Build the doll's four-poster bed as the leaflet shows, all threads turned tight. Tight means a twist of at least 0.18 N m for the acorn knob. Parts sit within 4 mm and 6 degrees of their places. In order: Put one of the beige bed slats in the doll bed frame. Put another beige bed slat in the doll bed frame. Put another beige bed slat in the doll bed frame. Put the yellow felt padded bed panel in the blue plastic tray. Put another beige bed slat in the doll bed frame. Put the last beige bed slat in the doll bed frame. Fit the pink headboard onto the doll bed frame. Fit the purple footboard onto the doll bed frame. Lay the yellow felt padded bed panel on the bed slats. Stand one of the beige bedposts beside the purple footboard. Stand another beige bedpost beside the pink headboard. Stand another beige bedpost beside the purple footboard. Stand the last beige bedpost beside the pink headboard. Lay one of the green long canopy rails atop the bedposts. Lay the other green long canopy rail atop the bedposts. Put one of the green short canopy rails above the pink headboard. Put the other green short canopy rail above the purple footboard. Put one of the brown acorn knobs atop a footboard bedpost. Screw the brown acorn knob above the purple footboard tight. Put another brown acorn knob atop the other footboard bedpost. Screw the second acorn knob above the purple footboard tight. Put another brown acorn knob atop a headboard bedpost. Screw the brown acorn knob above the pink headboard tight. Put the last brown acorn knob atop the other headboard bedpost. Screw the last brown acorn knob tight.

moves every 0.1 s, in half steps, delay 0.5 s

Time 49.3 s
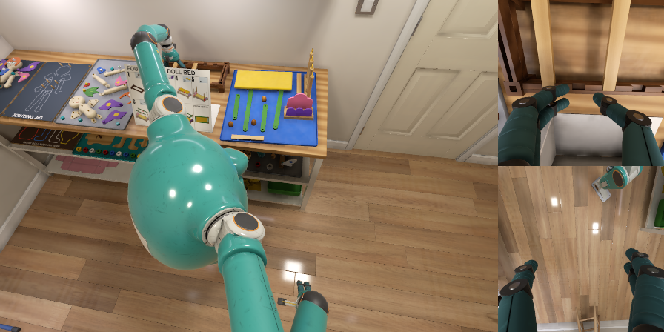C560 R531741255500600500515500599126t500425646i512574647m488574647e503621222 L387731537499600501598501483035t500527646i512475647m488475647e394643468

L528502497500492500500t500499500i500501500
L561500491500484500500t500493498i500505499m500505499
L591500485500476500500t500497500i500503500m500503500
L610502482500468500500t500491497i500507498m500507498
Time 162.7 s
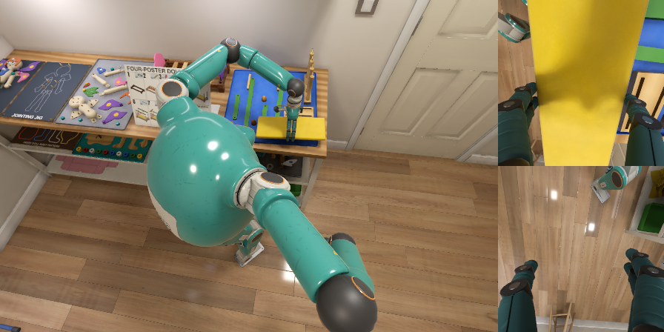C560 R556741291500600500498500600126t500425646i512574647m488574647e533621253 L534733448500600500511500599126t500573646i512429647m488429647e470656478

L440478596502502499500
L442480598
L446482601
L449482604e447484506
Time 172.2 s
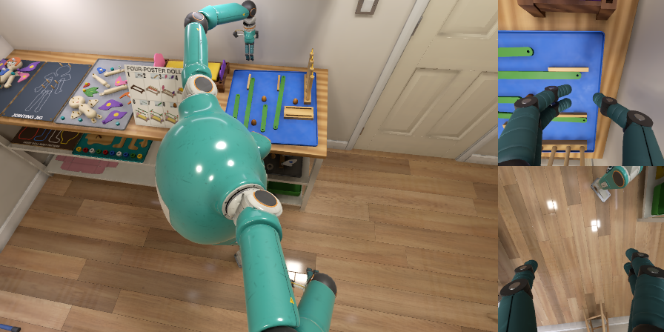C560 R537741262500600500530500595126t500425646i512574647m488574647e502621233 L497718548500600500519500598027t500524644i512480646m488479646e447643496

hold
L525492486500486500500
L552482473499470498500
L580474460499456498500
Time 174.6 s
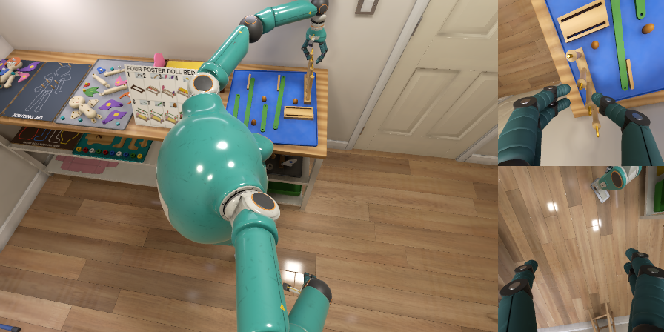C560 R535741261500600500532500595126t500425646i512574647m488574647e501621233 L565700514506600497412506547031t500525646i512477647m488476647e494644484

hold
L497528500
L497554500
L499564498
L500552497
L498532497
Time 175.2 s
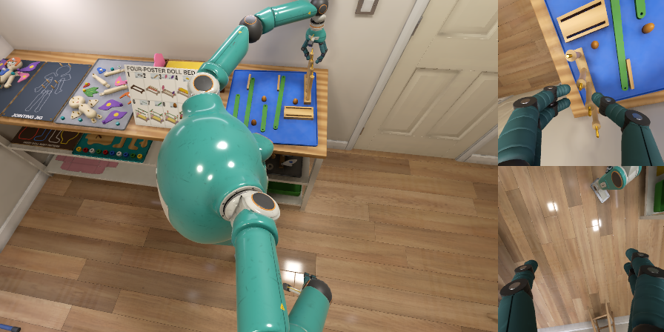C560 R535741261500600500532500595126t500425646i512574647m488574647e501621233 L565700514506600497412506547031t500525646i512477647m488476647e494644485

L499510498
hold
hold
Lt500495500i500504500m500504500
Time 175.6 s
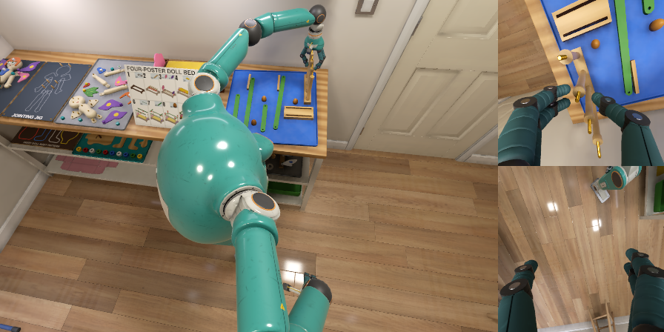C560 R535741261500600500532500595126t500425646i512574647m488574647e501621233 L565712514505600497412506547031t500525646i512477647m488476647e493649486

Lt500488500i500511500m500511500
Lt500492498i500506499m500506499
Lt500497500i500502500m500503500
Lt500498499i500502499m500502499
Lt500487495i500510497m500510497
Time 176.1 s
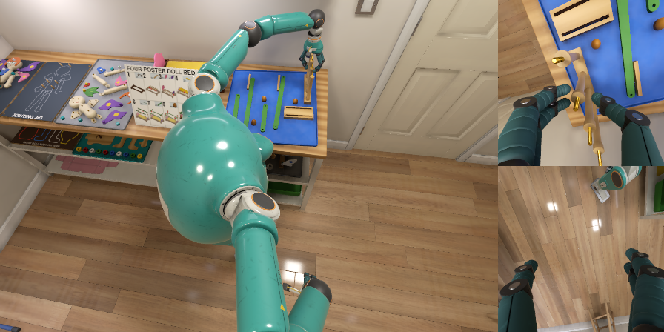C560 R535741261500600500532500595126t500425646i512574647m488574647e501621233 L565713513505600497412506547030t500524646i512477647m488477647e493650486

Lt500476489i500519493m500519493
Lt500473485i500522490m500522490
Lm500520491
Lm500520491
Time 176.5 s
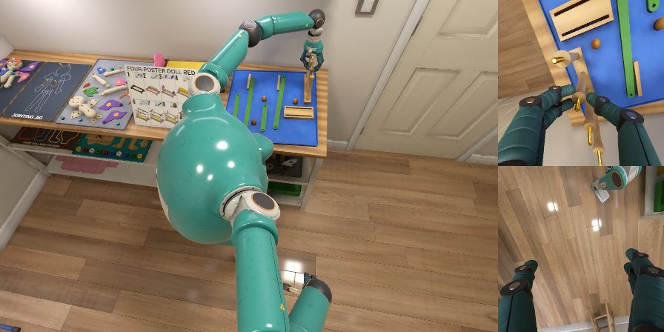C560 R535741261500600500532500595126t500425646i512574647m488574647e501621233 L565713513505600497412506547016t500517645i512483646m488483646e493650486

Lt500475486i500522490
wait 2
L494476505
L482454509e485470506
L456448521
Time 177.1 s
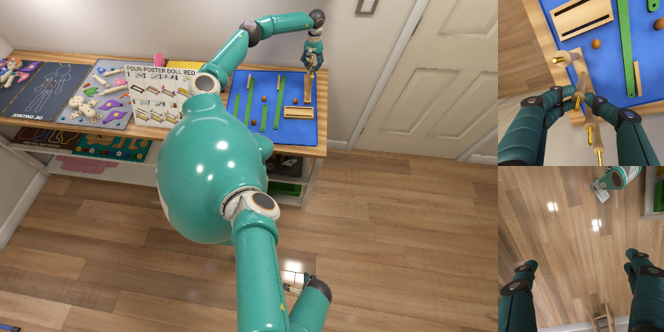C560 R535741261500600500532500595126t500425646i512574647m488574647e501621233 L565713513506600497412506547009t500512644i512485646m488487646e493650486

L428456534
L406466545
L396474551
L391480555
L392480553
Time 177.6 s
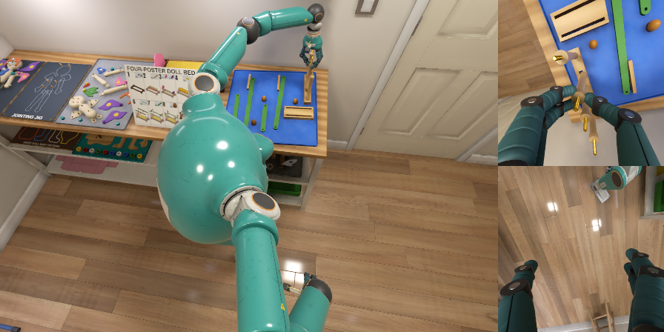C560 R535741261500600500532500595126t500425646i512574647m488574647e501621233 L558705517506600497412506547009t500512644i512485646m488487646e488645488

L392482553
L391482555
L390482553501498502500
L391480552
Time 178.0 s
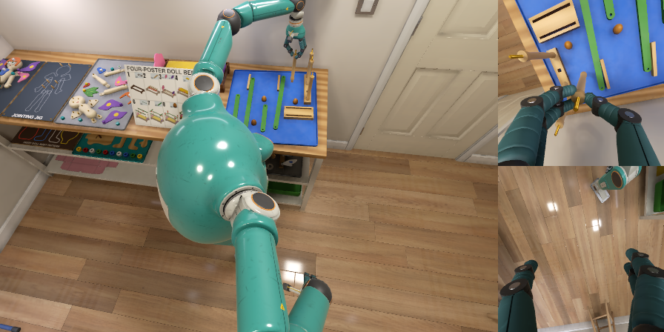C560 R535741261500600500532500595126t500425646i512574647m488574647e501621233 L538699526506600497412506547009t500512644i512485646m488487646e469640494

L392482553
L392482556
L391482555
L391482555
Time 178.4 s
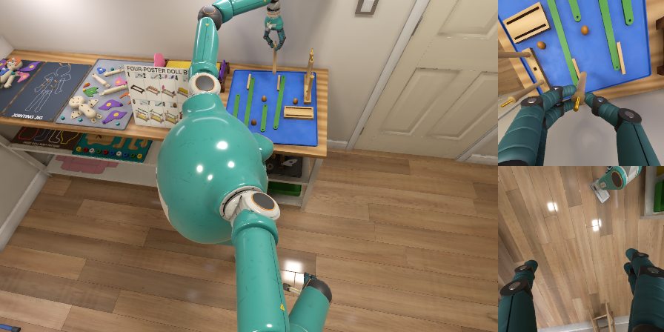C560 R535741261500600500532500595126t500425646i512574647m488574647e501621233 L511695539505600498412506547009t500512644i512485646m488487646e451637495

L392482553
L392482553
L397486553
L404494549
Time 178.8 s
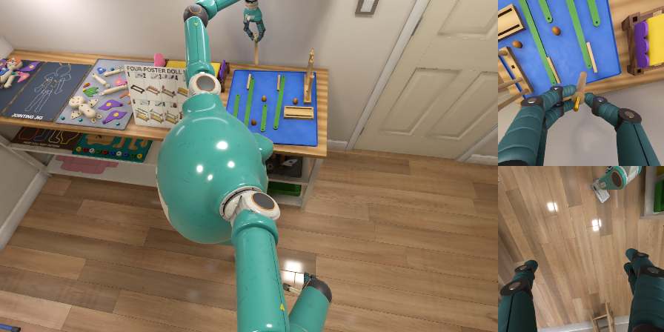C560 R535741261500600500532500595126t500425646i512574647m488574647e501621233 L490691550505600498412506546009t500512644i512485646m488487646e440635493

L418510541
L437528533500498500500
L463544520
L484550509
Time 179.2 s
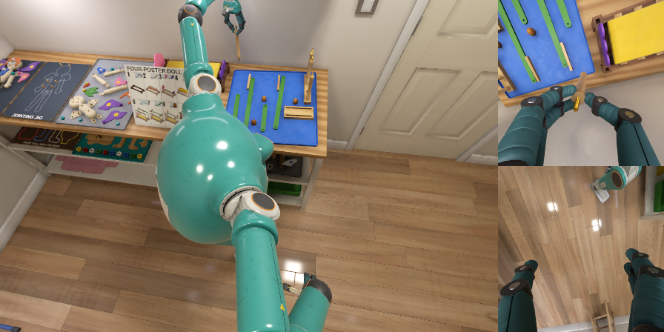C560 R535741261500600500532500595126t500425646i512574647m488574647e501621233 L464687562506600497412506546009t500512644i512485646m488487646e438636493

L494534502
hold
hold
hold
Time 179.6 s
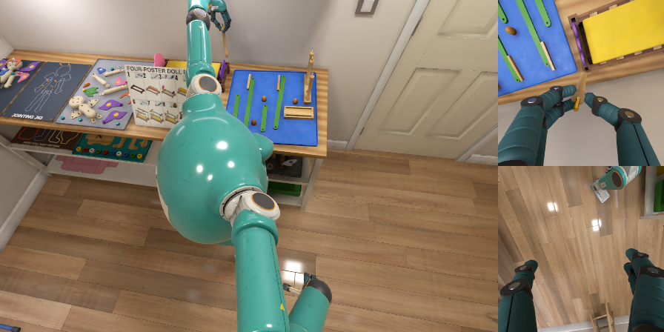C560 R535741261500600500532500595126t500425646i512574647m488574647e501621233 L453693568506600497411507546009t500512644i512485646m488487646e445642495

Lt500476487
hold
L498500497
L494502489496498498500
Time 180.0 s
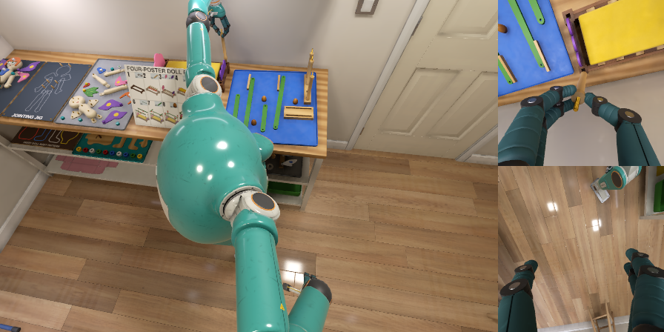C560 R535741261500600500532500595126t500425646i512574647m488574647e501621233 L452697568505600497411506546009t500512644i512485646m488487646e443643495

L492504486
L497508492
L499508498
hold
hold
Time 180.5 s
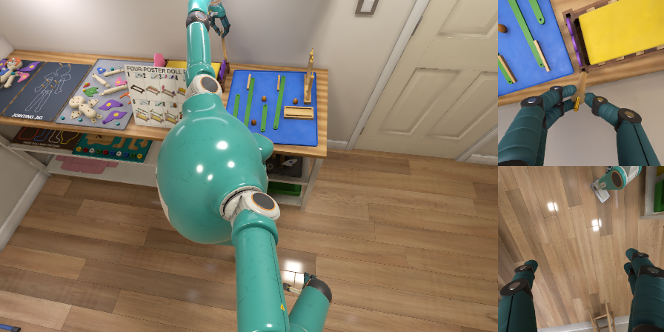C560 R535741261500600500532500595126t500425646i512574647m488574647e501621233 L452697567505600497411506546009t500512644i512485646m488487646e441642495

hold
hold
hold
L501500502
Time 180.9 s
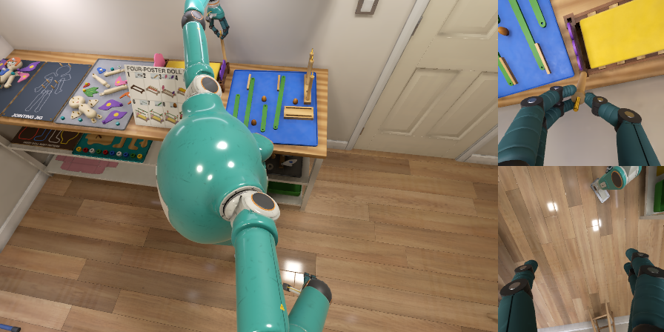C560 R535741261500600500532500595126t500425646i512574647m488574647e501621233 L451698566506600496411507545009t500512644i512485646m488487646e439642494

L502500503
L501502502
L500504500
L498506501
L498506501
L500510500
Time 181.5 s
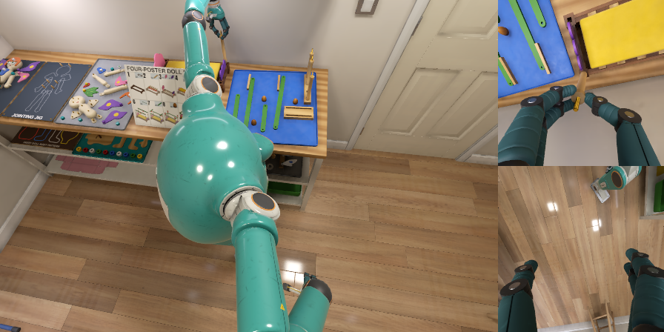C560 R535741261500600500532500595126t500425646i512574647m488574647e501621233 L452699566506600496411508545009t500512644i512485646m488487646e440642495

L502510499
L500512500
L500512500
L500512500
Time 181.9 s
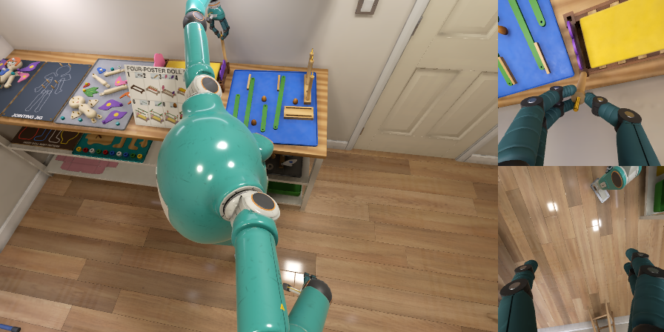C560 R535741261500600500532500595126t500425646i512574647m488574647e501621233 L451700567506600496411508545009t500512644i512485646m488487646e440643495

L500510500
L500510500499500498500
L500510500
L500508500
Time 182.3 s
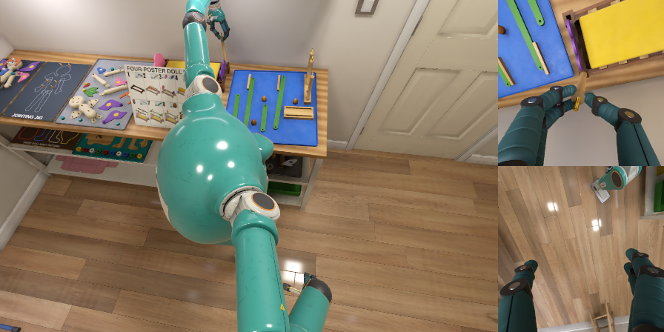C560 R535741261500600500532500595126t500425646i512574647m488574647e501621233 L452702566506600496411507545009t500512644i512485646m488487646e439643495

L500500500
hold
hold
hold
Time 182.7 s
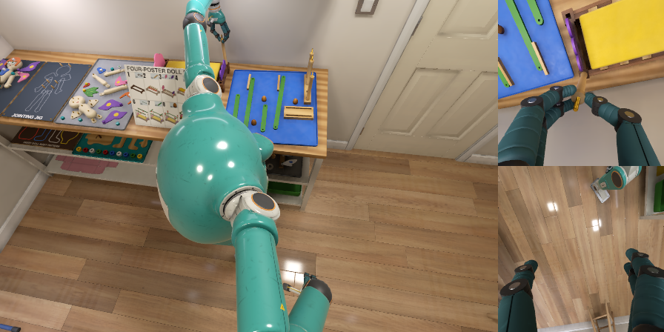C560 R535741261500600500532500595126t500425646i512574647m488574647e501621233 L451704566507600495411508545009t500512644i512485646m488487646e439644495

hold
hold
L500500500t500481491i500519492m500517493
L500498500t500492497i500507498m500507498
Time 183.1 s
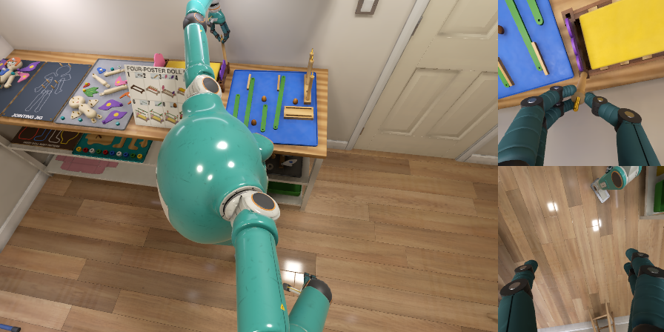C560 R535741261500600500532500595126t500425646i512574647m488574647e501621233 L451704566507600495411508545010t500513644i512485646m488486646e439644495

Lt500501500i500499500m500499500
L500492500t500502500i500498500m500498500
L502468499t500503500i500497500m500497500
L505440496t500503500i500496500m500496500
L519428488501502502500t500508500i500493500m500493500
L536434478501504502500i500495500
L562452463500508500500
L583472450500510500500t500503500
L599490438500510500500t500502501
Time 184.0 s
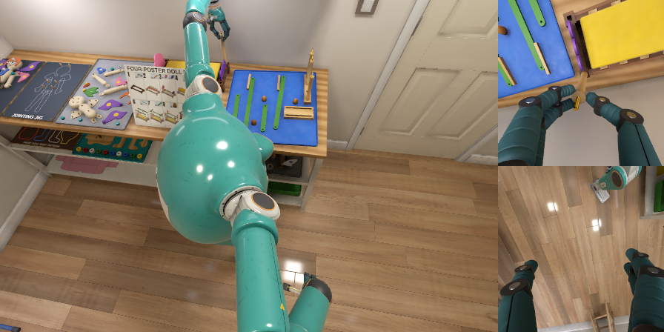C560 R535741261500600500532500595126t500425646i512574647m488574647e501621233 L452695566507600495411508545018t500517645i512481646m488483646e440642495

L607502432500510500500m500499500
L611508431500512500500
L612508433500512500500
L612508433500512500500
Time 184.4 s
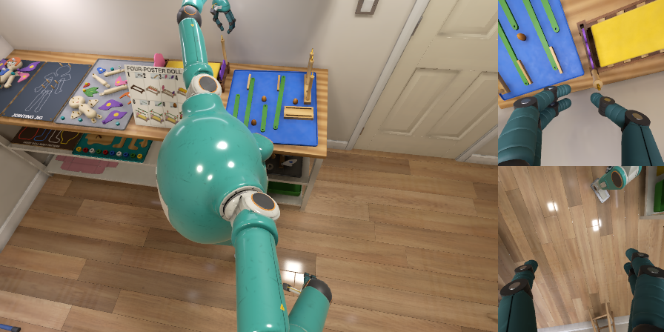C560 R535741261500600500532500595126t500425646i512574647m488574647e501621233 L465687559506600496413507550029t500523645i512477646m488477646e435635492

L611508431499512498500
L611506431499512498500
L609508433500512500500e558510511
L612508433500512500500e572512509
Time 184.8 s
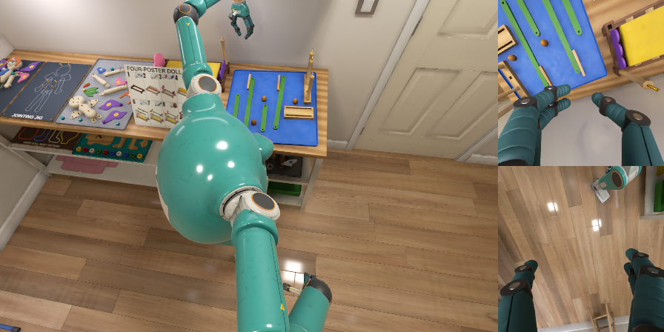C560 R535741261500600500532500595126t500425646i512574647m488574647e501621233 L488688544505600496418506556031t500525646i512477646m488477646e435634492

L612506433500512500500e575510503
L611508434500512500500
L611506434500512500500
L609508433500512500500
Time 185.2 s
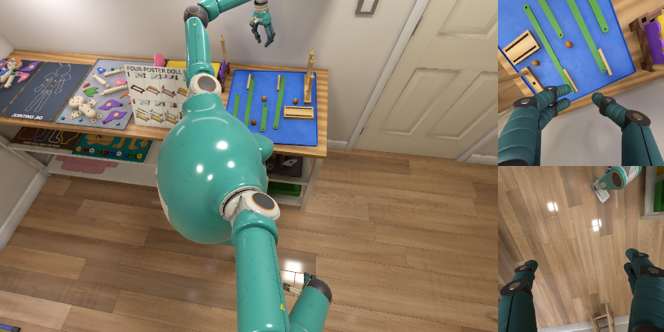C560 R535741261500600500532500595126t500425646i512574647m488574647e501621233 L513689530505600496423506564031t500525646i512477646m488477646e446637494

L609508433502512499500
L603516437502512499500
L594528445500510500500
L562538463500506500500
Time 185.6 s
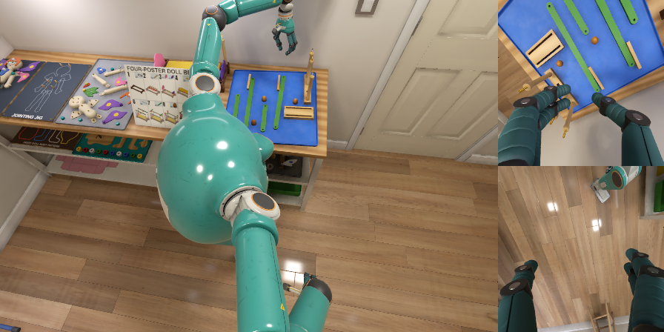C560 R535741261500600500532500595126t500425646i512574647m488574647e501621233 L540691513504600495430506571031t500525646i512477646m488477646e465639494

L531542482
L508528497
L500510500
hold
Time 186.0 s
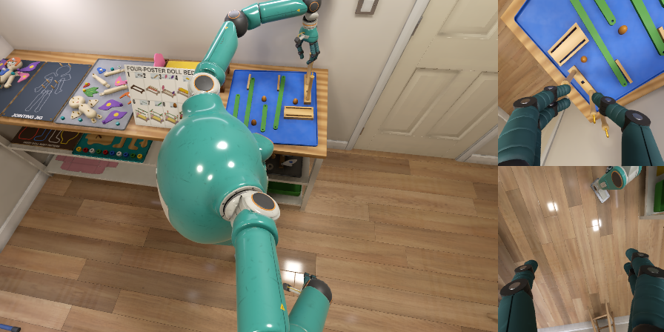C560 R535741261500600500532500595126t500425646i512574647m488574647e501621233 L560695502503600495435505576031t500525646i512477646m488477646e485643489

L500500500500502500500
hold
hold
L500526500
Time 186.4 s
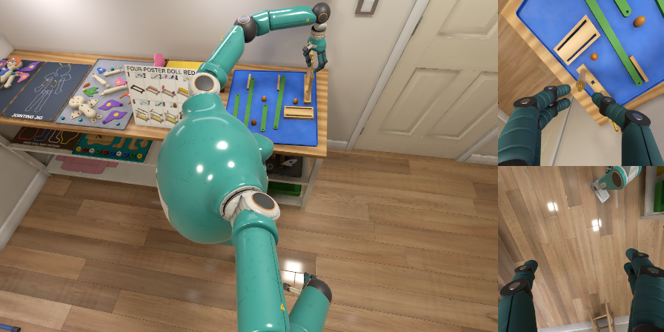C560 R535741261500600500532500595126t500425646i512574647m488574647e501621233 L564700499503600496436505577031t500525646i512477646m488477646e489646488

L500554500
L497564500
L497552500
L499530498
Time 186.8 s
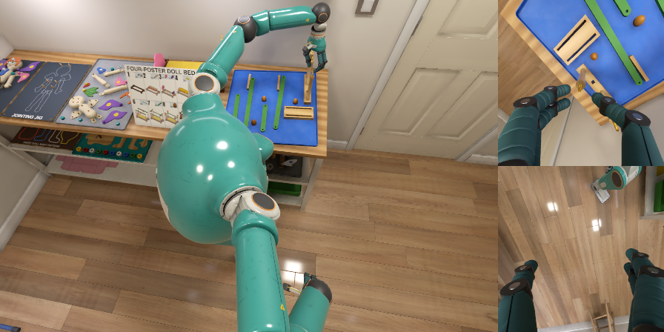C560 R535741261500600500532500595126t500425646i512574647m488574647e501621233 L564700499503600496437505577031t500525646i512477646m488477646e489646488

L502510499
hold
hold
hold
